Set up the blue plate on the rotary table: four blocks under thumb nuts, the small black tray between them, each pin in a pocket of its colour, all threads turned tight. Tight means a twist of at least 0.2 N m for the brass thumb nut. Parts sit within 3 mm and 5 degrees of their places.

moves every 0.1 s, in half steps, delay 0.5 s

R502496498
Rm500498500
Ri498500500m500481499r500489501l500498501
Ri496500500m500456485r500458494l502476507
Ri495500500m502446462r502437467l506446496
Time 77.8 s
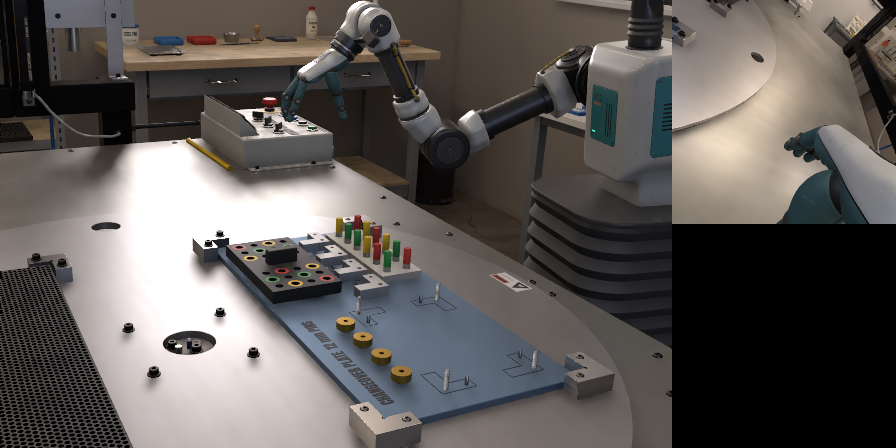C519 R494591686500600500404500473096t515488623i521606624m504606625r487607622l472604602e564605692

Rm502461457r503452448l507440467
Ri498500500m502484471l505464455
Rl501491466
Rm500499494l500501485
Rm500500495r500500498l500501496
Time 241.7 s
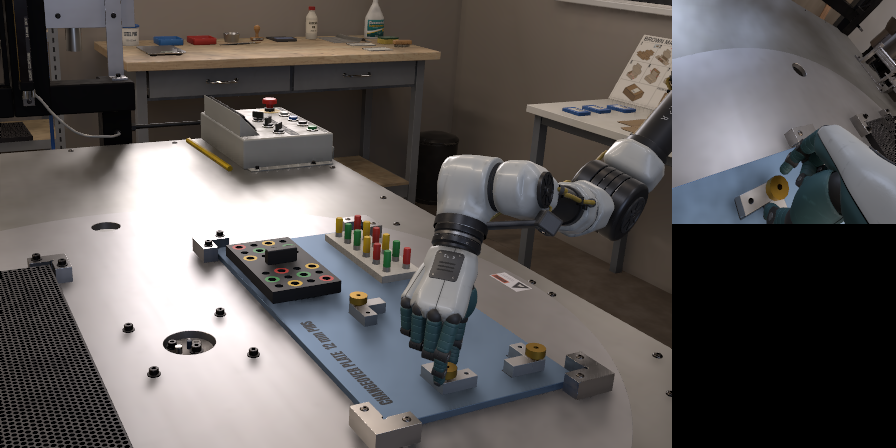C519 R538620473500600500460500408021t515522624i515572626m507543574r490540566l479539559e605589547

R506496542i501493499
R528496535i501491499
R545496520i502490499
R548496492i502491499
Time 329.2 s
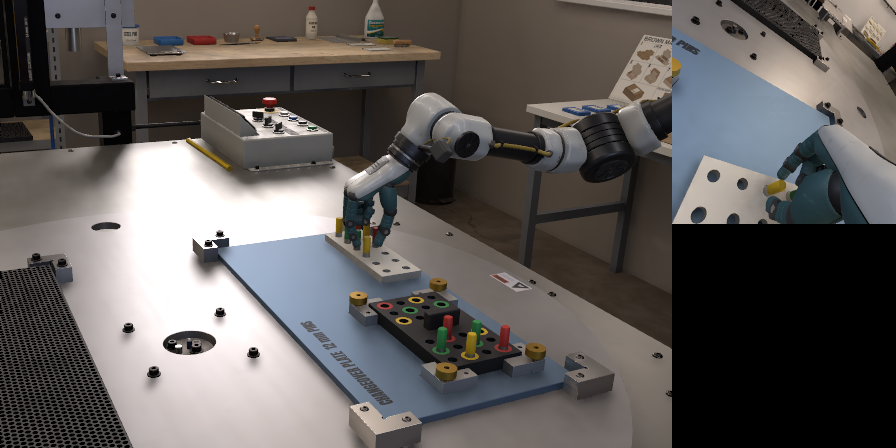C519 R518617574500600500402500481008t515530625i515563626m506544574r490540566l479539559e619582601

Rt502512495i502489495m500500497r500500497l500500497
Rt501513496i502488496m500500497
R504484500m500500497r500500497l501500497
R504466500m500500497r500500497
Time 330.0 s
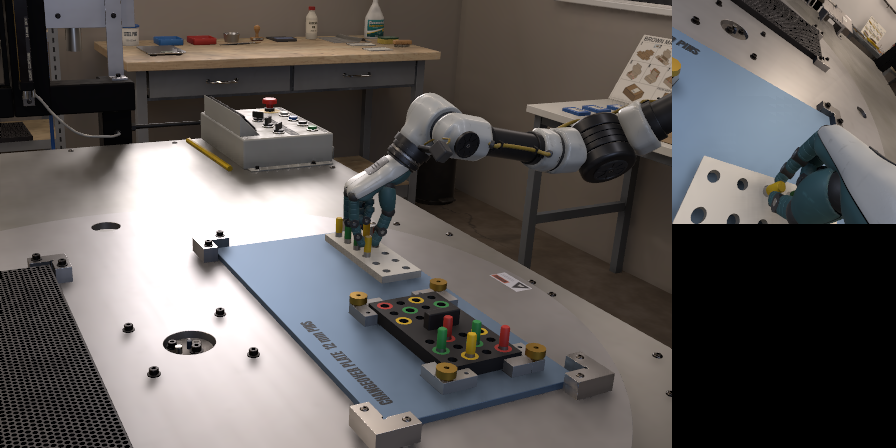C519 R518617574500600500402500481000t515535624i516557626m506544571r490540563l479539556e619582601

R553478400
R555492391m500500497l500501499
R555496391m500501498r499501499l500501499
R555496391
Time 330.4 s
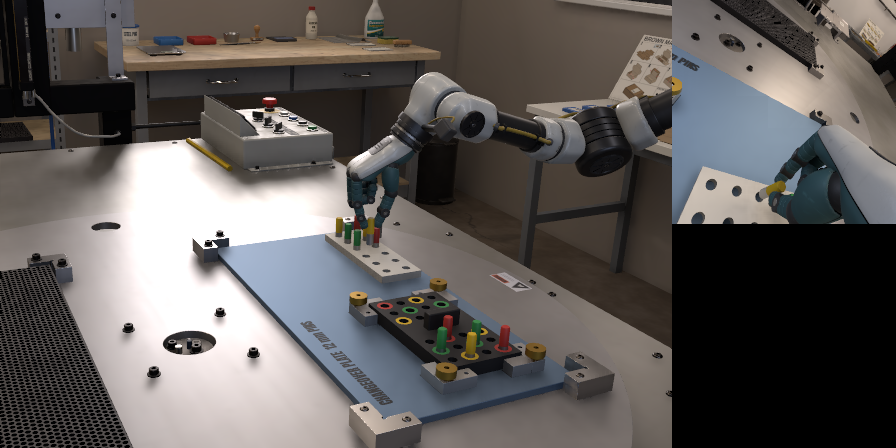C519 R520605571500600500402500481000t515535624i516557626m507544567r491540559l479539554e617579602

R557496393
R557496393t502512496m500500499r500502499l500501499
R557496391
R557496391
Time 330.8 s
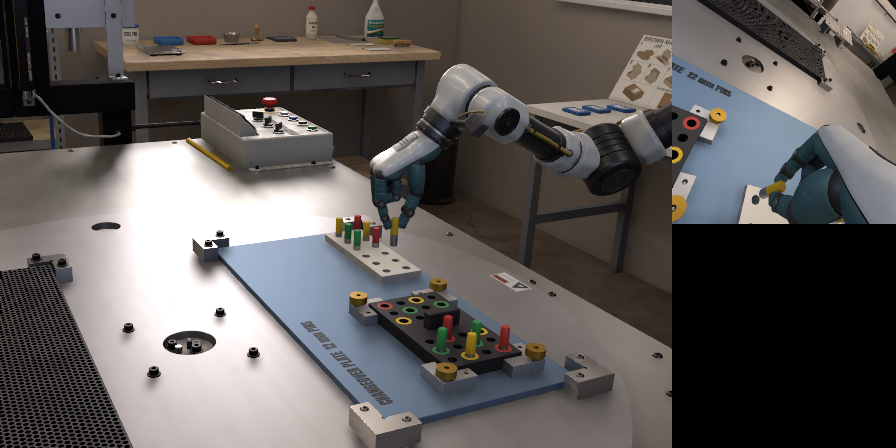C519 R529603551500600500402500481000t515535624i516557626m507544564r490541557l479540552e619587589

R555498391
R555498393502500500500
R551506404
R540522426
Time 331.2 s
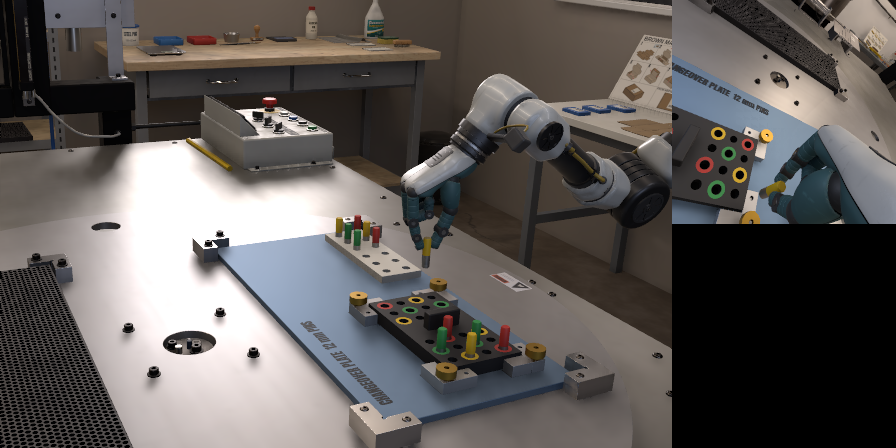C519 R540603530500600500402500481001t515535624i516557626m507545563r490543556l478541551e625594569

R526538455
R513540481
R506526496
R502512500
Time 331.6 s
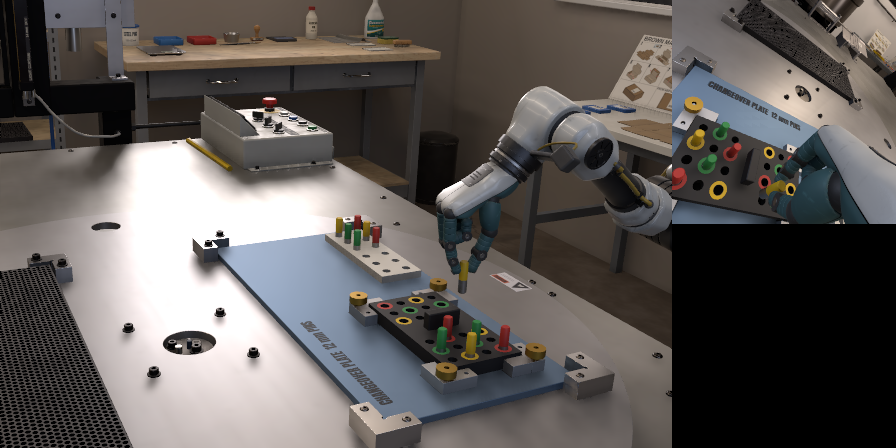C519 R550603509500600501402500481001t515535624i516557626m507545563r490543556l478542551e634595548

hold
hold
hold
hold
